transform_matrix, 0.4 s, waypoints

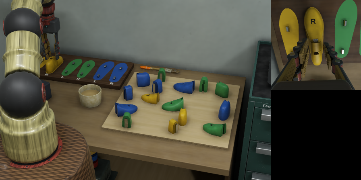R 782 293 867, 0 0 -100, -2 -100 0, 34. Base. Camera -885 -600 1822, 81 24 -53, 27 -96 -2
matrix: 1.000 -0.015 0.000 0.782 -0.015 -1.000 0.004 0.293 0.000 -0.004 -1.000 0.867; gripper: 0.034
base: 0.000 0.000 0.000

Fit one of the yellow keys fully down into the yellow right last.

matrix: 1.000 -0.015 0.002 0.791 -0.015 -1.000 0.004 0.292 0.002 -0.004 -1.000 0.876
